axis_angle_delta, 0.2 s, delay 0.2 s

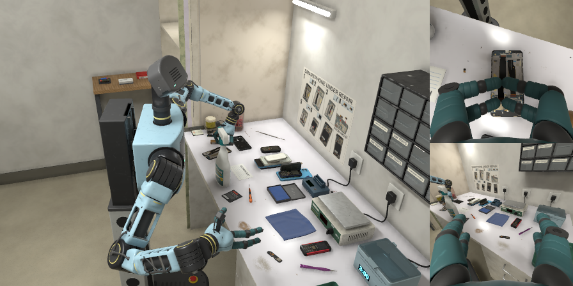R 298 -375 292, 66 73 -20, 74 -67 -2, 112, tips 19 -66 131, 19 66 131, -19 66 131, -19 -66 131. L 286 507 48, -41 -26 -88, -54 84 0, 0, tips 19 8 108, 19 -7 107, -19 -9 109, -19 9 109. Base. Camera 187 -1252 1087, 4 86 -50, 100 -4 0

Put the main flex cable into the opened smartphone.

right position: 0.0 0.0 0.0
left position: 0.1 0.0 -1.3; rotation: -0.57 0.79 0.22 3.5; gripper: 0.0; thumb: 0.0 -0.1 0.0; index: 0.0 0.2 -0.1; middle: 0.0 0.4 -0.2; ring: 0.0 -0.3 -0.2
base: 0.0 0.0 0.0
